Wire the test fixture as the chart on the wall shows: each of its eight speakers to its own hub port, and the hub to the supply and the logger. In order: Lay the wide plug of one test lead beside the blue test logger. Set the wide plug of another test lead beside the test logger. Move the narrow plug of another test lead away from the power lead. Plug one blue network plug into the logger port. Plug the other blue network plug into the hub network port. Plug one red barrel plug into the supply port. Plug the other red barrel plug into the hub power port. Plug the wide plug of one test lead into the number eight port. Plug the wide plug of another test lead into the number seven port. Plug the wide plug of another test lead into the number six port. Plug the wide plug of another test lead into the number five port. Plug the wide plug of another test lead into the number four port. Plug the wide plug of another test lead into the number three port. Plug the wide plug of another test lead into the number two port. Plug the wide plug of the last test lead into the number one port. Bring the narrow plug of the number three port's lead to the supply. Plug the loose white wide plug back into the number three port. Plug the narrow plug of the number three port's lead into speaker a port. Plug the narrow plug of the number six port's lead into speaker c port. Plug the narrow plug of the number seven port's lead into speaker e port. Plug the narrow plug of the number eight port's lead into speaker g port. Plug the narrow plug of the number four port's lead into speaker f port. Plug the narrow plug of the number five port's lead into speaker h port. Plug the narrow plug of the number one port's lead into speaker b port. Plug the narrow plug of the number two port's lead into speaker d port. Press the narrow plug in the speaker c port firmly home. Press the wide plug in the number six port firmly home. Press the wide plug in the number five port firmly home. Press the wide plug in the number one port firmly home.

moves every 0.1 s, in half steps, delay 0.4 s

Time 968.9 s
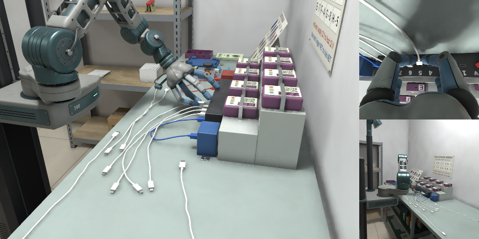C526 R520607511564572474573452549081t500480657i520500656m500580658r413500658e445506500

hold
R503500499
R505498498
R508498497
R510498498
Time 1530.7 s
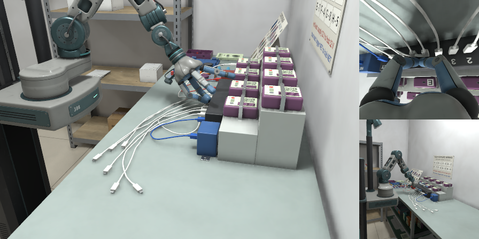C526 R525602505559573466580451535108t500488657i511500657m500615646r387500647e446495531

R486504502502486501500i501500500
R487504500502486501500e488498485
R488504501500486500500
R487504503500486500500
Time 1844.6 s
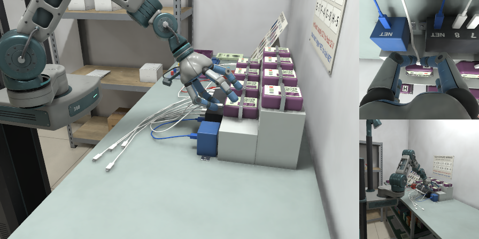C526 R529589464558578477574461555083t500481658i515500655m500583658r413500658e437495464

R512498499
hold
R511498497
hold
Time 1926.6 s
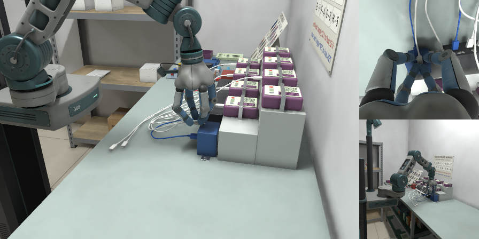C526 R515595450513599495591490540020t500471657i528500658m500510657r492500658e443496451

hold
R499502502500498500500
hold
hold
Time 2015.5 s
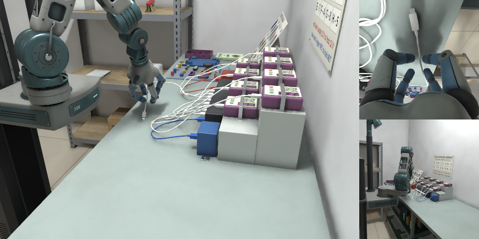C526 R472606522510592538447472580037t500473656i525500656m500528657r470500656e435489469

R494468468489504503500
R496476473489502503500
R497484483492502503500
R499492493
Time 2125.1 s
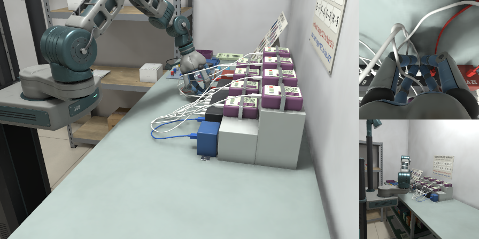C526 R524609541538592491580472554015t500480657i520500657m500515657r485500658e458508506

R514500494m500501501r499500500
R515500492m500502502r498500501
R516498490r497500501
R519498489m500504503r495500502
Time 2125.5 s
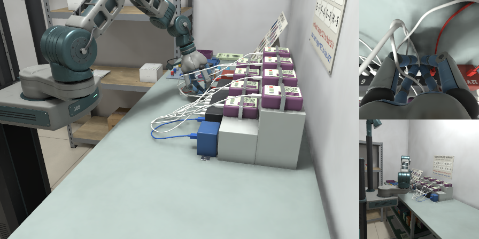C526 R525609541537592491579473554014t500480657i520500657m500513657r487500657e459509506

R521500490
R521500490
hold
R522500489
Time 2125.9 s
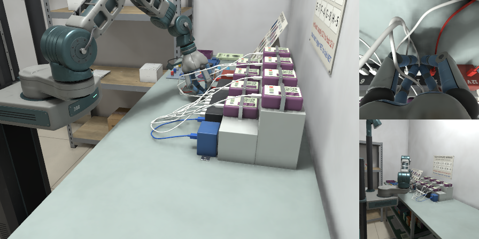C526 R526609541537592491579473555014t500480657i520500657m500513658r487500657e459509506

hold
hold
R519500489m500501499r499500501
R518500491m500501498
R514502494m500502498r498500502
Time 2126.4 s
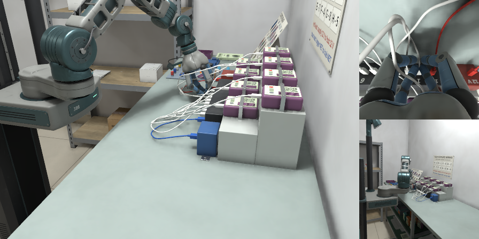C526 R526609541537593492579473555014t500480657i520500657m500513658r487500657e460509506

R511502497r497500503
R508502497m500502500r496500503
R505500498m500501502r495500503
R503500499
R503502499
R504502500m500498501r500500498
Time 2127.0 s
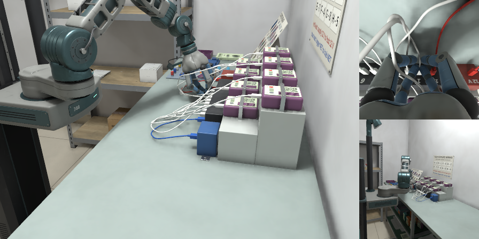C526 R526609541537592491579473554015t500480657i520500657m500514656r488500657e459509506

R504502500m500497501r499500498
Rm500496501r498500498
Rr499500498
Rm500503500r494500499
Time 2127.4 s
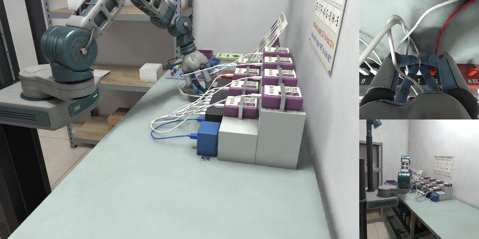C526 R525609541538592491580473554016t500480657i520500657m500515657r486500659e459509506

Rm500508500r492500500
R502500496r490500501
Rm500505500r488500504
Rm500500499r489500505
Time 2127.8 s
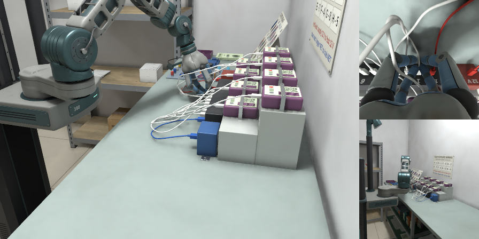C526 R526609541538592491580472554014t500480657i520500657m500513659r485500656e459509506

Rm500498500r496500504
Rm500498500r504500502
Rr508500500
Rm500498500r508500500
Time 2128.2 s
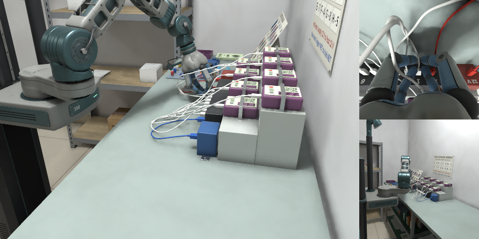C526 R525609541538592491580472554021t500480657i520500657m500520659r478500656e459509506

Rm500497499r509500498
hold
Rm500497498r501500497
Rr495500499
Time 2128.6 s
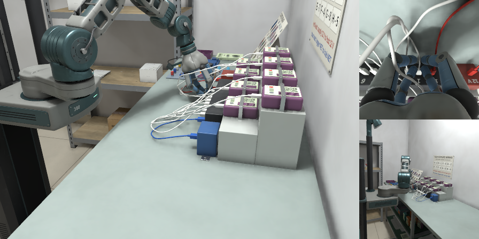C526 R526609541538592491580472554020t500480657i520500657m500519659r483500658e459509506

Rr492500500
R500500500
R497500501m500503502r496500502
R495500502r496500503
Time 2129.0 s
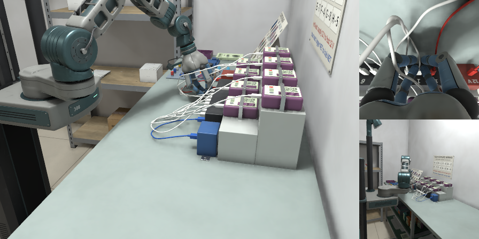C526 R526609541538592491580472554017t500480657i520500657m500516657r485500656e459509506

R493500501m500502501r499500503
R490500502r500500502
Rm500501499r501500500
R496500500m500502499r500500499
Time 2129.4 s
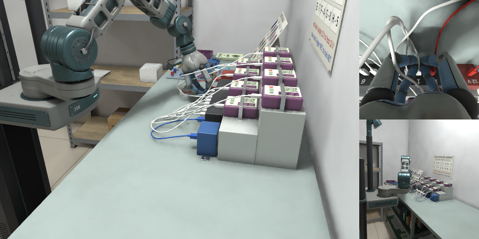C526 R525609541538592491580472554018t500480657i520500657m500517658r480500657e459508506

hold
hold
hold
R497498501t500492500i508500500m500508500r492500500
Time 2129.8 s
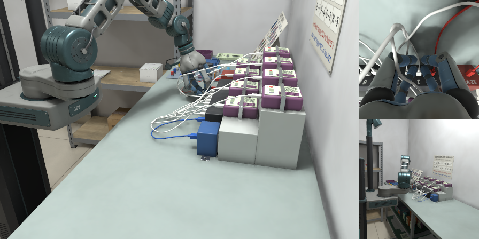C526 R524609541538592491580472554020t500480657i520500657m500519658r480500658e458508506

R496496503498500499500
R495494502
R492490503499498497500
R493486501499496497500
R493484501499492497500
R493482501499486497500
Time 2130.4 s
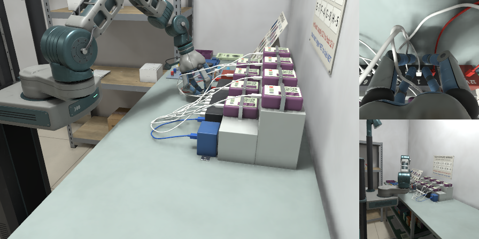C526 R523608542538592491579472554034t500473657i526500657m500526658r474500658e457508506

R494480499499482497500
R495476497500476500500
R497476496499472502500
R498476495501472503500
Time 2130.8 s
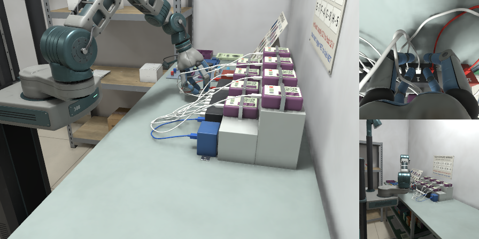C526 R522605542540591492576471558036t500472657i528500657m500527658r473500658e455505504

R498480495500476504500
R501484494500482504500
R502490496501488503500
R501496498
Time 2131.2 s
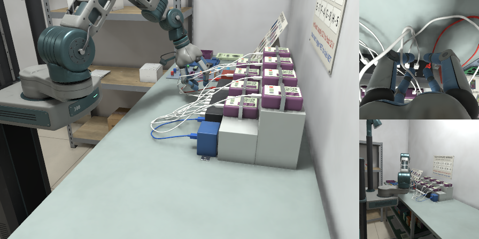C526 R521600542541591499564471571036t500472657i528500657m500527658r472500658e452501499

R500498500500498500500
hold
hold
R501496498500498500500
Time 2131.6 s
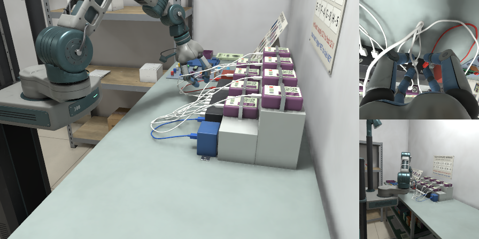C526 R521598541539592504557472578036t500472657i528500657m500527658r472500658e452500496

R501492498500496500500
R499486497500494500500
R499482497499494502500
R500478496499494502500
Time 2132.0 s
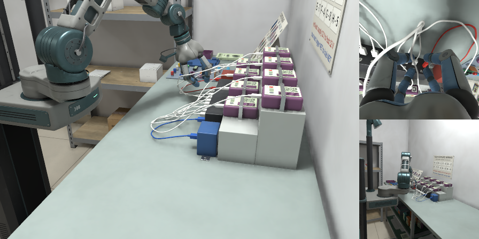C526 R521597541539592505556472578036t500472657i528500657m500527658r472500658e452499495

R501474498502494501500
R501470498
R500468500500498500500
R499462502499500502500
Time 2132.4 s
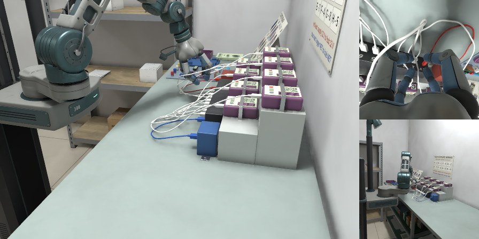C526 R521594540538592506552473581036t500472657i528500657m500527658r472500658e451498493

R499456502499502502500
R500450500501506503500
R498450499500508504500e493494496
R499460502498506504500e496498500
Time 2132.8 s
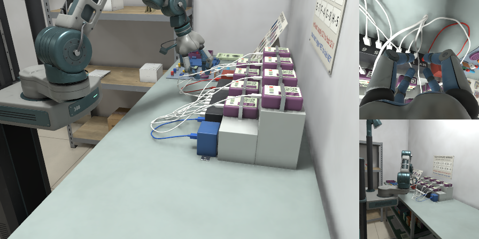C526 R521588540538592508550472582036t500472657i528500657m500527658r472500658e450496491

R499474502498502504500e499500502
R499486502
hold
R500500500
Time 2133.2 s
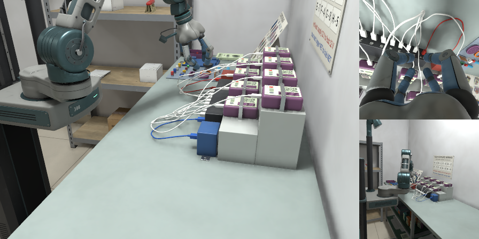C526 R520577540536593506554474580036t500472657i528500657m500527658r472500658e448494489

hold
Rt500494500i506500500m500507500r493500500
R500490500t500482500i518500500m500518500r482500500
R498478499500502500500t500472500i529500500m500529500r471500500
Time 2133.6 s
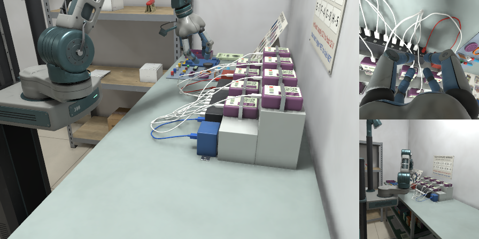C526 R520575541535594505555475580036t500472657i528500657m500527658r472500658e448493490

R493464496500504500500t500466500i535500500m500535500r465500500
R484454492500506500500t500464500i538500500m500538499r462500499
R467452485500512500500t500465500i539500500m500539499r461500499
R452454480500518500500t500478500m500527499r474500499
R441458474500522500500t500488499r486500499
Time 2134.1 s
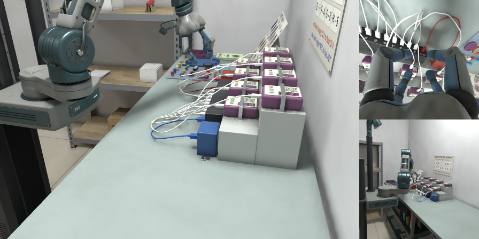C526 R520573540535594505555475579071t500454658i544500658m500544658r456500658e448493489

R436462472499524502500i504500499
R432464470499524502500
R432464470499524502500
R437466470497524501500
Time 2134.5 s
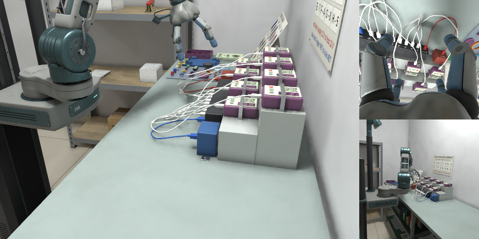C526 R514563538535593503562474574160t500410658i589500658m500589658r411500658e442489486

R444470474496522503500
R457478483498516504500
R472486488499512502500
R486494493
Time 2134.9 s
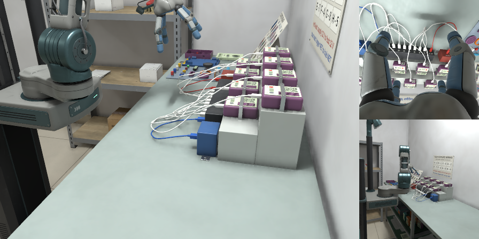C526 R500555531535594497574474563160t500406657i593500658m500594657r407500657e434485479

hold
hold
hold
hold
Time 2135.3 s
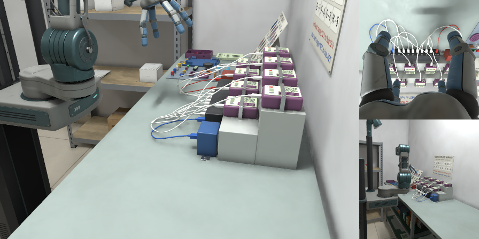C526 R490549526534594492581475553160t500406657i593500658m500594658r407500657e431484477

hold
hold
hold
hold
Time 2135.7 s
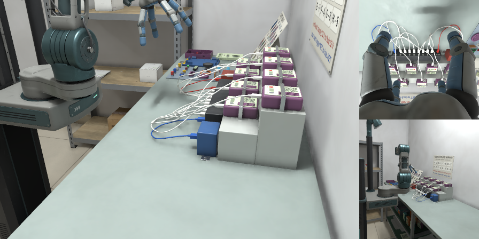C526 R490549526533594492582475552160t500406657i593500658m500594658r407500657e431484477

hold
hold
hold
hold
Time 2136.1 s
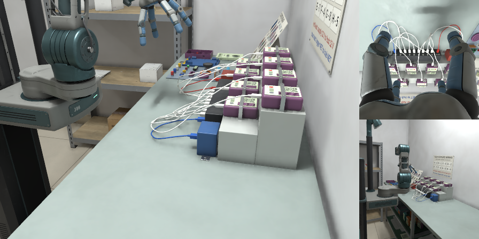C526 R490549527533594492582476552160t500406657i593500658m500594658r407500657e432484477

hold
hold
hold
hold
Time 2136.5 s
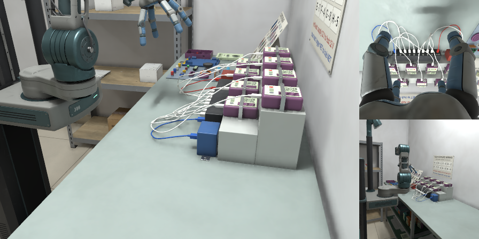C526 R490549527533594492582476552160t500406657i593500658m500594658r407500657e432484477

done
